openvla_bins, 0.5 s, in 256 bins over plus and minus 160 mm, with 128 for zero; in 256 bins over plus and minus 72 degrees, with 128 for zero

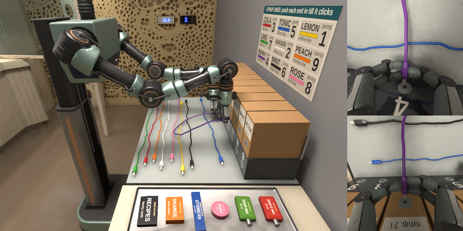R 222 21 906, 6 88 48, 0 -48 88, 8, tips 0 -14 130, 12 11 131, -12 12 130. L 230 -11 1182, 6 95 31, 5 -32 95, 8, tips 0 13 129, 12 -12 131, -12 -12 131. Base. Camera 592, -3 -88 -47

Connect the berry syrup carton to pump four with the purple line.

142 128 128 128 128 128 0 128 128 128 128 128 128 128 128 128 141 128 128 128 129 125 0 128 128 128 128 129 127 128 128 128 128 128 128
